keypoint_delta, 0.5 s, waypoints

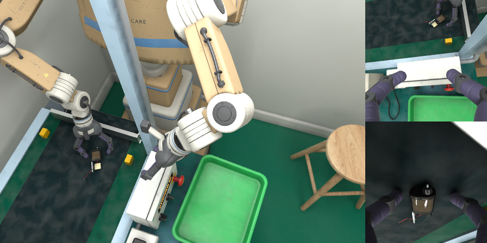R -348 1018 415, 7 92 -38, 98 0 18, 66, tips 0 -41 146, 0 41 146. L -105 719 271, -50 86 7, 36 14 92, 56, tips 0 37 146, 0 -36 147. Camera 1780, -3 88 47, 100 4 0

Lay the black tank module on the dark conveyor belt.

R500500500514500502487501497t500512499i500490500 L500500500498499496502501504t500500500i500500500
